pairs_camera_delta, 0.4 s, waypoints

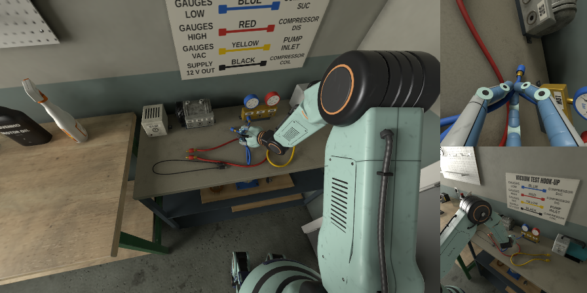R 104 -57 808, -43 -16 89, 53 -84 11, 5, tips 0 -9 149, 6 6 148, -12 8 148. Base. Camera 668, 0 -58 -82

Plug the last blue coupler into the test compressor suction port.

position x=-5 y=+0 z=-17 rotation rx=+0.2 ry=-1.9 rz=-2.0 grip=-1 thumb thumb_x=+0 thumb_y=+18 thumb_z=-10 index index_x=-17 index_y=-12 index_z=-13 middle middle_x=+20 middle_y=-13 middle_z=-13 | base forward=+0 left=+0 turn_left=+0.0
